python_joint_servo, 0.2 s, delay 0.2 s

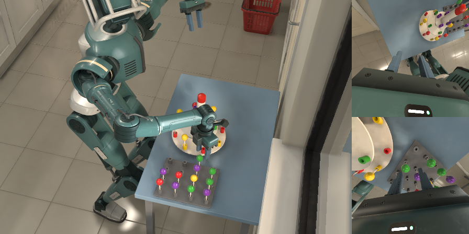R joints 100 42 -106 91 -84 81 -10, 509 -222 131, 1 -1 -100, 84 -54 1, 41. L joints 113 83 -65 133 -59 96 -144, 294 259 353, 31 -29 -91, -42 -90 15, 44. Torso joints 334. Base. Camera 821 -1385 1577, -24 65 -72, 93 36 2
right.servo_j([1.743, 0.738, -1.847, 1.587, -1.460, 1.409, -0.177])
right.gripper.move(0.041)
left.servo_j([1.973, 1.450, -1.134, 2.325, -1.026, 1.683, -2.511])
left.gripper.move(0.044)
torso.move(0.334)
base.move(0.000, 0.000, 0.000)

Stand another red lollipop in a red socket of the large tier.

right.servo_j([1.756, 1.024, -1.867, 1.773, -1.506, 1.419, -0.196])
